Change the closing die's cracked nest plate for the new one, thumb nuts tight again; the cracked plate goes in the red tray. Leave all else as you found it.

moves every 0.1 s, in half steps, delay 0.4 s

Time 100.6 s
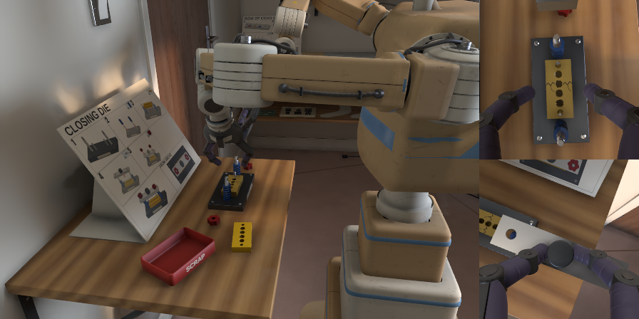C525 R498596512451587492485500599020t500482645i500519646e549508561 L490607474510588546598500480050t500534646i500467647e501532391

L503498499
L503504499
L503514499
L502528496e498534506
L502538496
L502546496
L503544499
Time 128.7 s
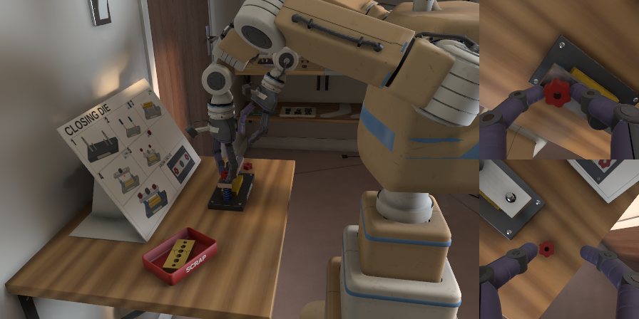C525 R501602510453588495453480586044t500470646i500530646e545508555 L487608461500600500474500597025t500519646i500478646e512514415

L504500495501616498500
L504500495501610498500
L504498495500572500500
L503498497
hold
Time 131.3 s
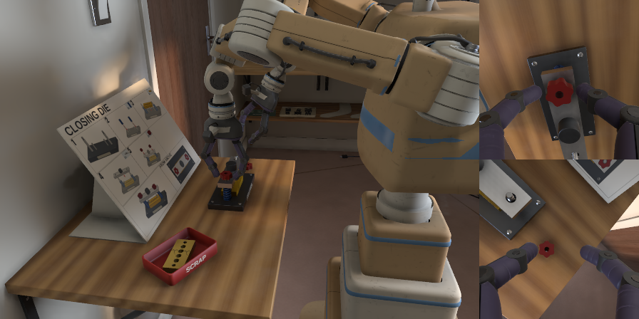C525 R501602510453588495453480586044t500470646i500530646e545508555 L487607460500600500403500524036t500526646i500474647e509520413

L503496497500380500500e502500505
L503498497500378500500e502500505
L501498498500378500500
L501498498500378500500e500506504
L502498496500378500500e501500503
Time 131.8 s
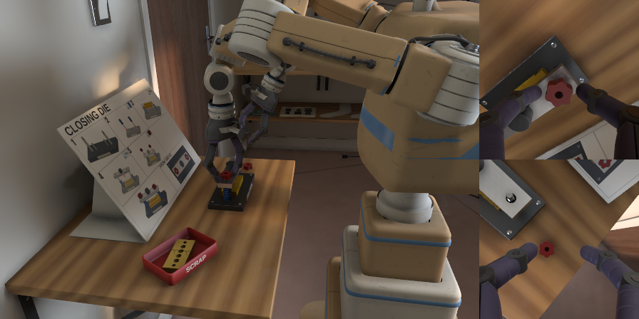C525 R501602510453588495453480586044t500470646i500530646e545508555 L487607460500600500434500425036t500526646i500474647e509520413

L503496497499382502500e501500503
L503498497500380500500e499506502
L503498497500388500500
L503498497500430500500
L503498497500472500500
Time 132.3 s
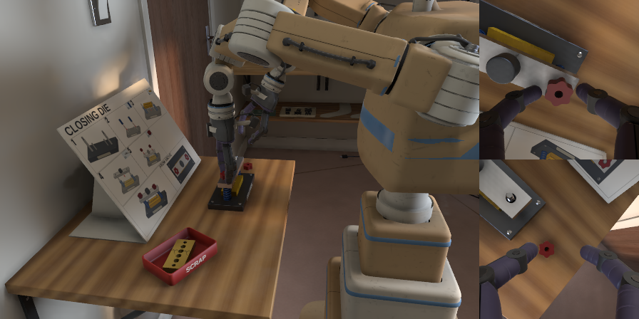C525 R501602510453588495453480586044t500470646i500530646e545508555 L487607460500600500547500412036t500526646i500474647e509520413

hold
hold
Lt500495500i500505500
hold
Lt500495500i500505500
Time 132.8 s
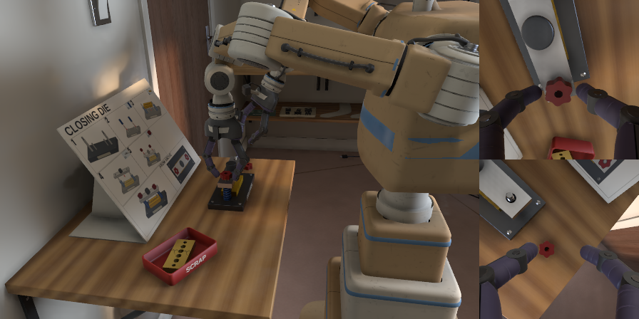C525 R501602510453588495453480586044t500470646i500530646e545508555 L487607460500600500591500458036t500526646i500474647e509522413

Lt500496499i500505499
Lt500488496i500517494
Lt500481492i500528488
L503496499500506500500i500526489
L501496498500546500500t500484494i500523491
L501496498502590501500t500486495i500521492
L502496496502614501500t500487495i500519493
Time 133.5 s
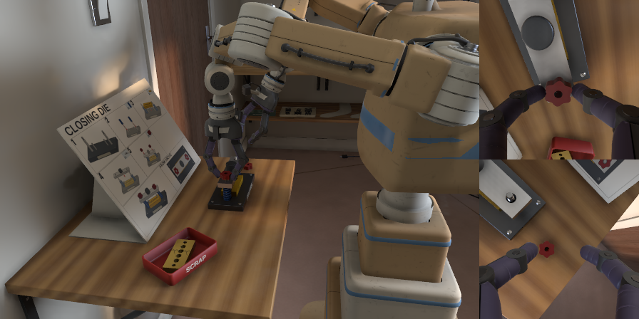C525 R501602510453588495453480586044t500470646i500530646e545508555 L487607460500600500591500457025t500520646i500479646e509522413

L502496496500616500500t500488496i500517494e511474509
L503496499500616500500t500489496i500516494
L503496499500616500500i500516495
L503496497500616500500t500490497i500515495
L503496497500616500500e506492507
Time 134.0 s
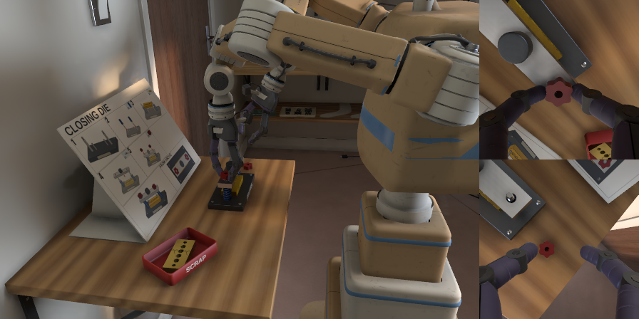C525 R501602509453588495453480586044t500470646i500530646e545508555 L487608460500600500548500412024t500520646i500480646e510518414

L503498497500616500500i500514495
L503498497501618498500t500491497i500513496e501502503
L503496497501616498500t500492497i500512496e497508501
L503498497500614500500i500511496e497508501
L503498497500618500500t500493498i500510497e499506502
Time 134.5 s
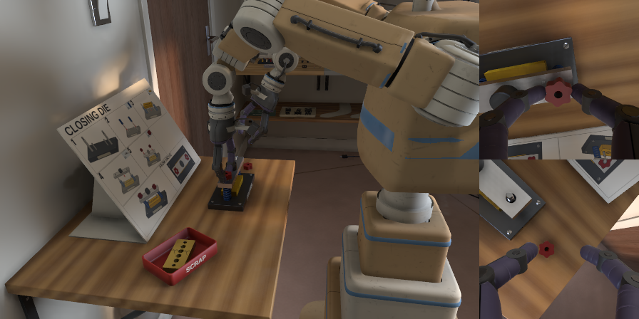C525 R501602510453588495453480586044t500470646i500530646e545508555 L487607460500600500457500410024t500520646i500479646e512514415

L503496497500616500500e500506504
L502496496500616500500t500491497i500512496
L502498496500614500500e501502503
L503498497500616500500e498506499
L503498497500616500500t500492497i500511496e498506499
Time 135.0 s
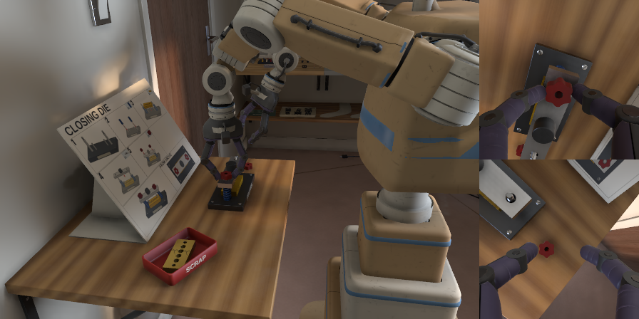C525 R501602510453588495453480586044t500470646i500530646e545508555 L487608460500600500400500494025t500521646i500479646e512514415

L502496496500616500500e499504502
L502496496501616498500e499504502
L502498496501616498500t500490497i500513496e499504502
L502498496502616501500t500489496i500514495e500500500
L502496496502616501500i500515495e500500500
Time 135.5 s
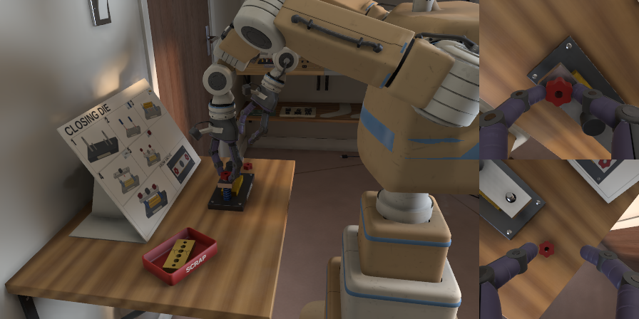C525 R501602510453588495453480586044t500470646i500530646e545508555 L487608460500600500455500589025t500521646i500480646e512514415

L502496496500618500500i500514495e500502500
L502498496500618500500
L502498496500608500500
L503496497500570500500
L503496497500528500500
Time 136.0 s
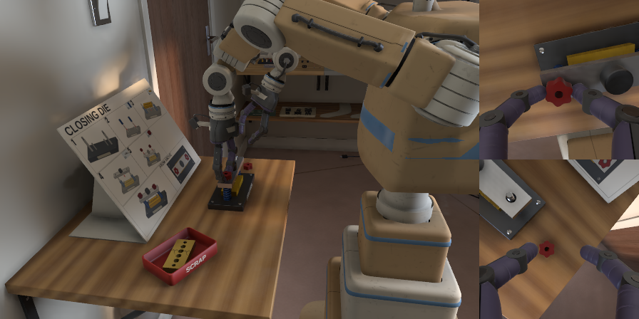C525 R501602510453588495453480586044t500470646i500530646e545508555 L487608460500600500555500583024t500521646i500480646e512514415

hold
hold
L502496496500496500500t500492498i500511497
L502496496500490500500t500497499i500504499
L502496496502472501500t500501500i500499500
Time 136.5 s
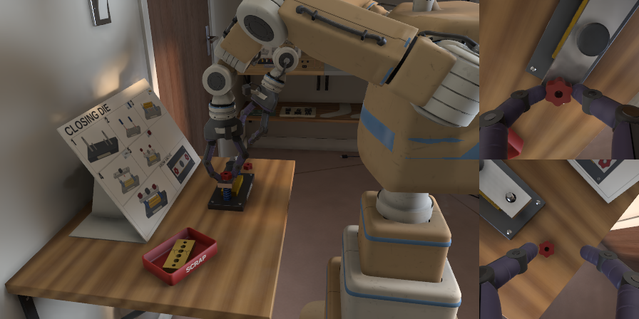C525 R501602510453588495453480586044t500470646i500530646e545508555 L487608460500600500594500535024t500520646i500480646e514511416

L503498499502450501500t500503500i500497500
L503498499500420500500t500504500i500496500
L501498498500398500500
L502498496500388500500
L501496498500386500500t500501500
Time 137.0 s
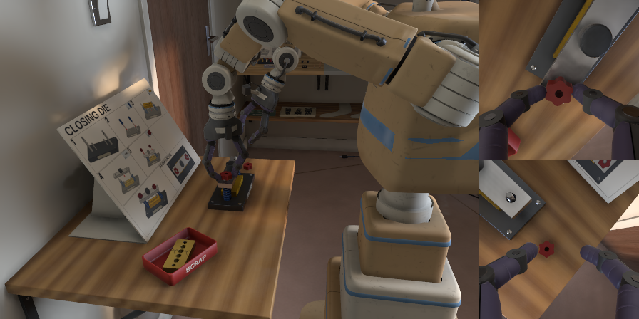C525 R501602510453588495453480586044t500470646i500530646e545508555 L487607460500600500588500548027t500522646i500479647e513512415

L503496499500386500500i500499500
L503498497498384499500t500501500
L503498497497386501500
L503498499499384502500e500512506
L503498497499384502500e502500505
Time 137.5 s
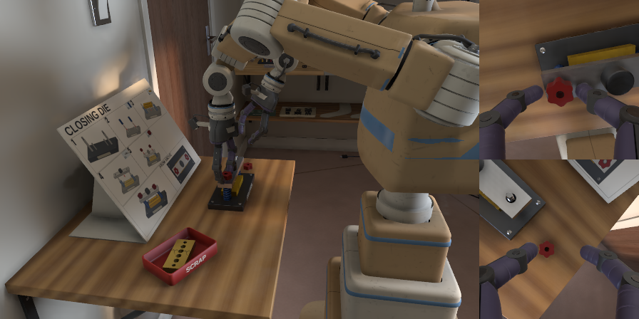C525 R501602509453588495453480586044t500470646i500530646e545508555 L487607460500600500513500599034t500526646i500475647e510518413

L503498497500386500500e502500505
L503498497500386500500e502500505
L503498499500384500500e501502503
L503496499500384500500e501500503
L503498497500384500500
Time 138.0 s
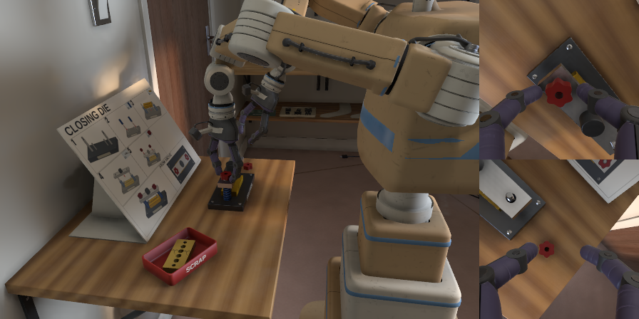C525 R501602510453588495453480586044t500470646i500530646e545508555 L487607460500600500421500562035t500526646i500475647e509520413

L502498496500384500500e499506502
L502498496500384500500e501502503
L503496499500384500500e504496506
L503498497500386500500e502500505
L503498497500386500500e499506502
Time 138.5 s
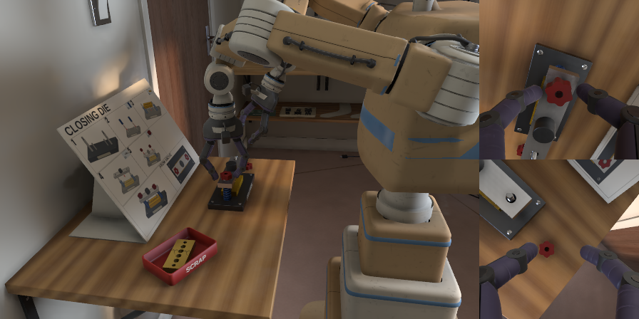C525 R501602510453588495453480586044t500470646i500530646e545508555 L487608460500600500407500463035t500526646i500475647e509521413

L503498497500386500500e501500503
L503498497500384500500
L503496499499386502500e500506504
L502498496500384500500e501500503
L502496496500394500500
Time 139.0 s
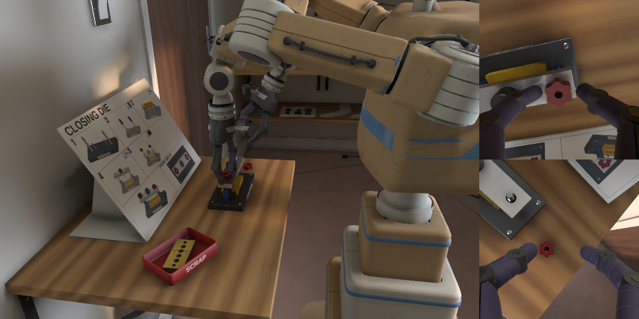C525 R501602510453588495453480586044t500470646i500530646e545508555 L487608460500600500485500401035t500526646i500475647e509520413

L502498496500432500500e499506502
L503498499500474500500
hold
hold
Lt500495500i500505500
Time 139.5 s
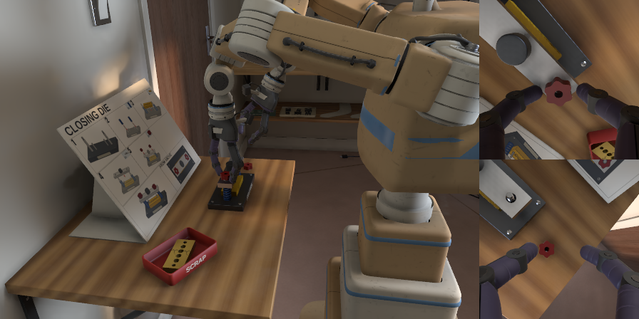C525 R501602510453588495453480586044t500470646i500530646e545508555 L487607460500600500574500432035t500526646i500475647e509521413

hold
Lt500495500i500505500
Lt500492498i500511497
Lt500484494i500523491
Lt500481492i500528488
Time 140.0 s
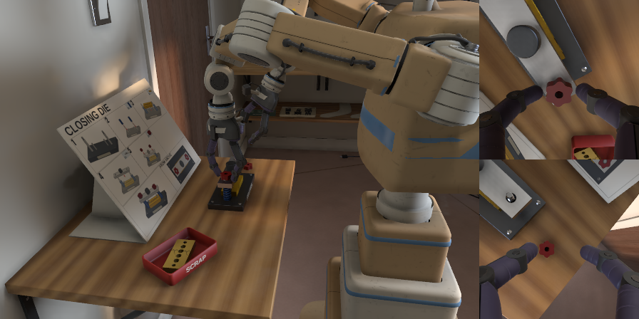C525 R501602510453588495453480586044t500470646i500530646e545508555 L487607460500600500577500436029t500523646i500477647e509521414

L502498496500508500500t500485494i500523491
L502498496502548501500t500486495i500521492
L503496497502592501500t500488496i500518494
L503496497500616500500t500489496i500516494
L502498496500620500500i500516495e514472512
L502498496500622500500t500491497i500514495
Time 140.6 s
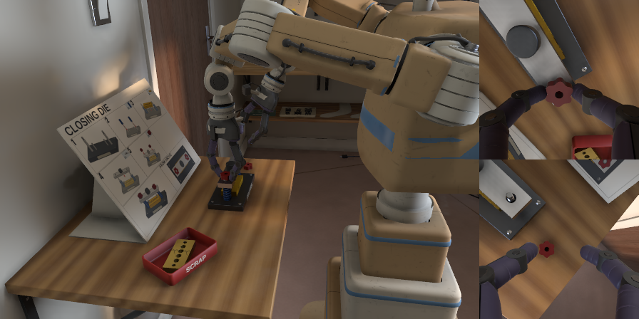C525 R501602510453588495453480586044t500470646i500530646e545508555 L487608460500600500576499435024t500520646i500480646e509521414

L502496496500622500500e508488508
L502498496500622500500i500513495
L502498496500618500500t500492498i500513496e501502503
L502496496500620500500e499506502
L503498497500622500500t500491497i500515495e498508504
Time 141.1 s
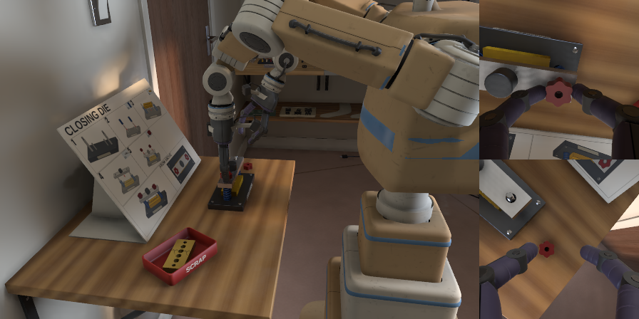C525 R501602510453588495453480586044t500470646i500530646e545508555 L487608460500600500490500401024t500520646i500480647e512515415

L502498496500622500500t500491497e501500503
L502498496500620500500t500493498i500513496e501502503
L502498496500620500500i500512496e499504502
L503498497500618500500t500494498i500511497e499506502
L502498496500620500500i500510497e499506502
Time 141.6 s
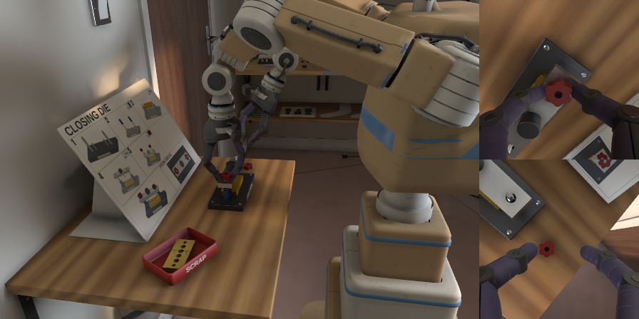C525 R501602510453588495453480586044t500470646i500530646e545508555 L487608460500600500404500473025t500520646i500479647e512514415

L502498496500622500500t500494498e500502500
L502498496500620500500t500494498i500509497e499504502
L502498496500622500500e500504504
L501498498500620500500e501502503
L503498499500620500500t500492498i500510497e503498503
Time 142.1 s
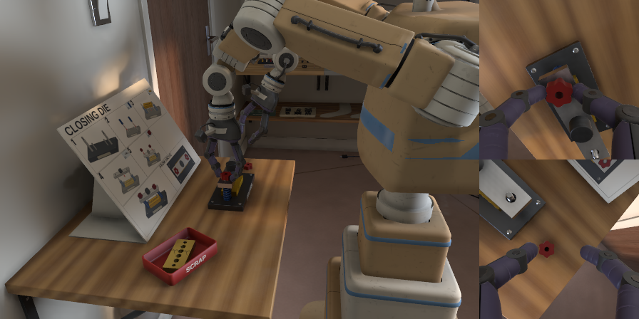C525 R501602510453588495453480586044t500470646i500530646e545508555 L487608460500600500432500573025t500521646i500480647e512514415

L503498497501620498500t500491497i500512496e501502503
L503498497501622498500e499504502
L502498496500622500500
L502498496502612501500
L503498497500572500500
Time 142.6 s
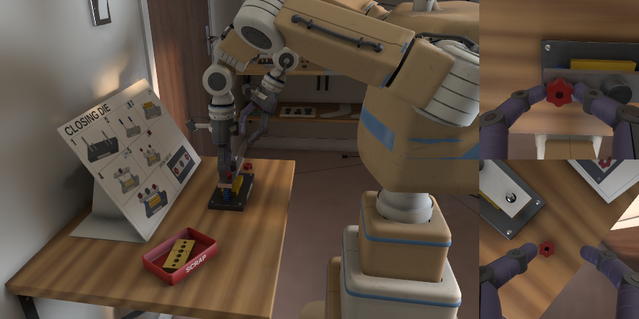C525 R501602509453588495453480586044t500470646i500530646e545508555 L487608460500600500533500594025t500521646i500480646e512514415

L503496497500528500500
hold
L502498496t500491497i500513496
Lt500493498i500510497
L502498496500496500500t500498499i500503499
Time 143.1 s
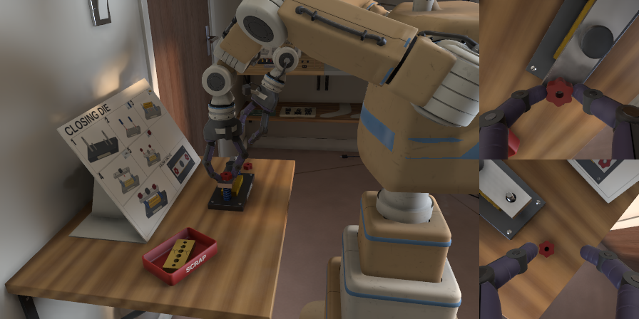C525 R501602510453588495453480586044t500470646i500530646e545508555 L487608460500600500593500536025t500521646i500480646e514511416

L502498496500490500500t500501500i500499500
L503498497500472500500t500503500i500497500
L503498497500450500500t500504500i500496500
L503496499500420500500
L501496498500398500500i500497500
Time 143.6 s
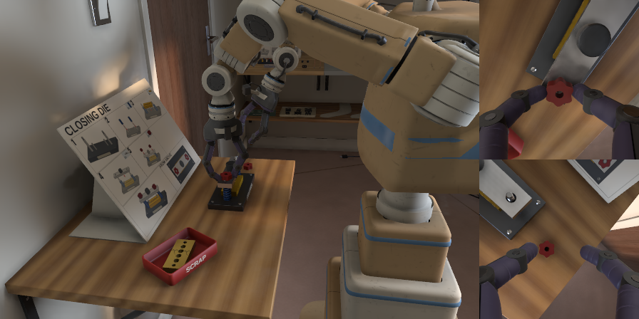C525 R501602510453588495453480586044t500470646i500530646e545508555 L487608460500600500592500538026t500522646i500479646e514512416

L501498498499390502500
L501498498499386502500
L503498497500386500500
L503498497500384500500
L503498497500384500500
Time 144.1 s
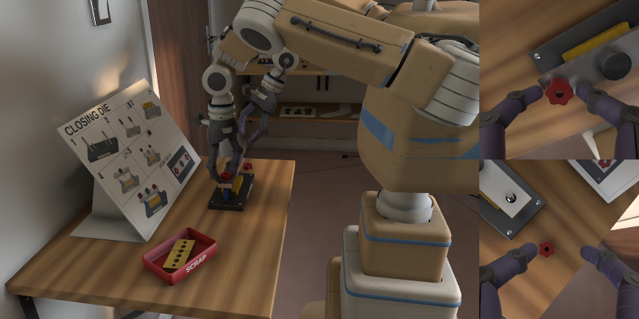C525 R501602510453588495453480586044t500470646i500530646e545508555 L487608460500600500542500591035t500526646i500475647e511516414

L503498499499388502500e498512504
L503498497499384502500e503500508
L503496499500386500500e504496506
L503498497500386500500
L503498497500384500500e500506504
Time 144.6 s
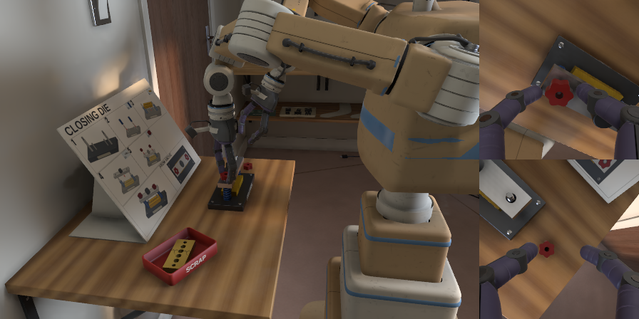C525 R501602509453588495453480586044t500470646i500530646e545508555 L487608460500600500443500582035t500526646i500475647e509521413

L503498497500384500500e502498505
L503496499500384500500e502500505
L503498497500384500500e500506504
L502498496500384500500e501502503
L502498496500386500500e501500503
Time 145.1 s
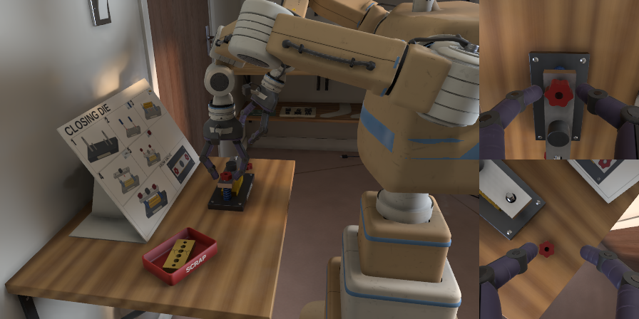C525 R501602510453588495453480586044t500470646i500530646e545508555 L487608460500600500400500493035t500526646i500475647e509520413

L503498497500382500500e501502503
L503496497500386500500e500506504
L503498497500384500500e501500503
L501498498500384500500e501500503
L501498498500382500500e499506502
